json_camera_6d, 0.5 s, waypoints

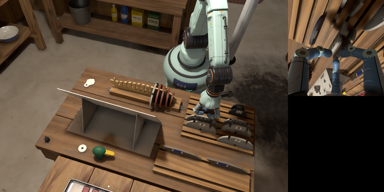R 282 81 1119, -2 64 77, -30 73 -61, 20, tips 0 -18 132, 16 9 133, -15 9 132. Base. Camera 1882, 2 -63 -77
{"arm": {"position": [0.282, 0.081, 1.119], "rotation": [0.955, 0.243, -0.170, -0.296, 0.732, -0.613], "gripper": 0.020, "thumb": [0.000, -0.018, 0.132], "index": [0.016, 0.009, 0.133], "middle": [-0.015, 0.009, 0.132]}, "base": [0.000, 0.000, 0.000]}

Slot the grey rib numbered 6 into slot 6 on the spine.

{"arm": {"position": [0.281, 0.099, 1.142], "rotation": [0.956, 0.240, -0.171, -0.294, 0.733, -0.614], "gripper": 0.020, "thumb": [0.000, -0.019, 0.132], "index": [0.016, 0.009, 0.133], "middle": [-0.015, 0.009, 0.132]}, "base": [0.000, 0.000, 0.000]}
